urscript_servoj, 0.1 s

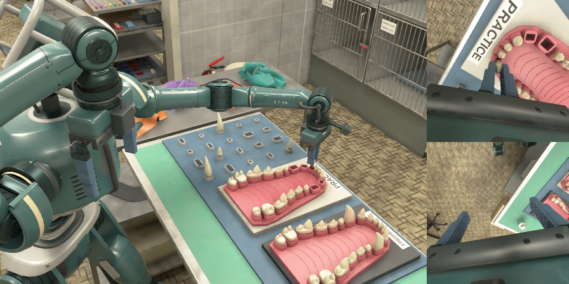R joints 164 38 -116 96 -33 109 -125, 299 -186 477, 0 0 -100, 0 100 0, 110. L joints 69 51 -56 55 -111 97 -19, 549 480 86, 0 1 -100, -32 -95 0, 11. Torso joints 394. Base. Camera 654 -656 910, -29 77 -57, 94 35 -1
servoj([2.8544, 0.6679, -2.0171, 1.6824, -0.5727, 1.9040, -2.1842]) # right
rq_move(0) # right
servoj([1.2090, 0.8822, -0.9742, 0.9628, -1.9422, 1.6880, -0.3320]) # left
rq_move(229) # left
set_torso([0.394])
set_base([0.000, 0.000, 0.0000])

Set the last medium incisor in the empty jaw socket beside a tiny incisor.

servoj([1.1903, 0.8815, -0.9772, 0.9631, -1.9437, 1.6648, -0.3309]) # left
rq_move(255) # left
